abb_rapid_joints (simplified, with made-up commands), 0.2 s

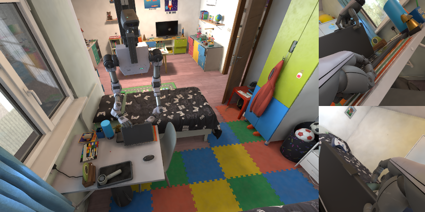R joints -21 1 110 60 -36 -64, 405 -144 203, 47 30 -83, 70 44 56, 28, tips 16 17 108, 24 76 109, 5 43 74, -11 40 67, -27 38 60. L joints -16 -3 56 112 -45 -142, 232 21 -3, 39 -39 -83, -59 58 -56, 0, tips 32 -78 95, 27 -114 120, 5 -40 64, -11 -38 59, -27 -36 55. Torso joints 738. Base. Camera 1396 -26 1178, -78 14 -61, 21 98 -5
T_ROB_R: MoveAbsJ [-21.5,1.4,109.9,59.7,-36.0,-64.1], v10, fine, tool0;
T_ROB_R: g_MoveTo 27.6;
T_ROB_R: Set_thumb [16.0,17.0,107.9];
T_ROB_R: Set_index [23.6,76.0,109.2];
T_ROB_R: Set_middle [5.0,43.3,74.3];
T_ROB_R: Set_ring [-11.3,40.2,66.5];
T_ROB_R: Set_little [-27.0,37.6,60.0];
T_ROB_L: MoveAbsJ [-16.4,-3.0,56.5,112.5,-45.4,-142.4], v10, fine, tool0;
T_ROB_L: g_MoveTo 0.0;
T_ROB_L: Set_thumb [32.4,-78.2,94.6];
T_ROB_L: Set_index [26.9,-114.4,119.9];
T_ROB_L: Set_middle [5.0,-40.0,64.0];
T_ROB_L: Set_ring [-11.2,-37.6,58.7];
T_ROB_L: Set_little [-26.8,-35.9,54.7];
Set_torso [738.4];
Set_base [0.0,0.0,0.0];

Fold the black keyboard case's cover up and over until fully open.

T_ROB_R: MoveAbsJ [-13.0,-2.9,106.5,40.7,-44.7,-51.2], v400, fine, tool0;
T_ROB_R: g_MoveTo 26.4;
T_ROB_R: Set_thumb [15.4,18.9,107.9];
T_ROB_R: Set_index [23.6,76.4,109.4];
T_ROB_R: Set_middle [5.0,43.3,74.4];
T_ROB_R: Set_ring [-11.3,40.3,66.5];
T_ROB_L: MoveAbsJ [-16.3,-3.2,56.6,111.4,-44.5,-141.9], v30, fine, tool0;
T_ROB_L: Set_thumb [32.2,-78.0,94.7];
T_ROB_L: Set_index [25.9,-104.7,123.6];
T_ROB_L: Set_middle [5.0,-40.1,63.9];
T_ROB_L: Set_ring [-11.0,-37.1,58.8];
T_ROB_L: Set_little [-26.5,-35.8,54.9];
Set_base [0.2,0.3,0.0];
